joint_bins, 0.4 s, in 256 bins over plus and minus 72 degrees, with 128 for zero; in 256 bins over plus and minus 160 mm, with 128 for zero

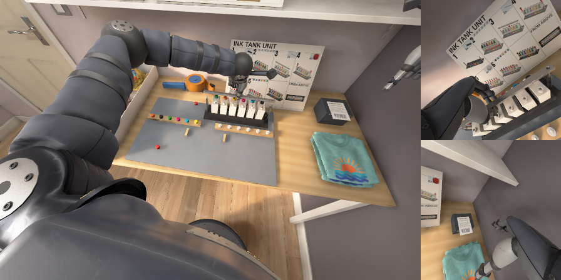R joints 97 34 -80 71 -122 88 -119, 701 -260 342, 0 0 -100, 89 -46 0, 96, tips 15 -12 123, 21 106 124, 4 106 125, -13 107 122, -28 104 102. L joints 95 31 -111 85 58 -63 84, 664 172 150, 0 1 -100, -96 -28 0, 9, tips 15 -34 124, 24 -58 125, 6 -59 125, -10 -43 56, -22 -41 51. Torso joints 717. Base. Head 27 56. Camera 114 31 616, 50 25 -83, 46 -89 0

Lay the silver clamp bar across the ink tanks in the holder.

128 128 128 128 128 128 128 255 128 128 128 128 128 128 128 128 128 128 128 128 128 128 128 126 124 127 124 128 127 126 0 128 128 128 128 128 128 128 128 128 128 128 128 128 128 128 128 128 128 128 128 128
